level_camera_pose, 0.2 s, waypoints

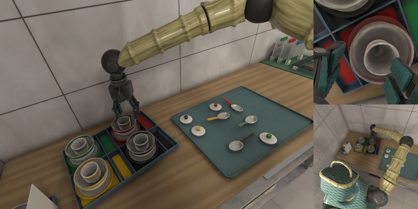R -175 437 549, -1 100 1, -99 -1 12, 67. Base. Camera 559, -6 59 80, 99 11 0
R456609387499600501401499512067 B500500500

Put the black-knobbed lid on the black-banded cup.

R469607390499600500400499505067 B501500500
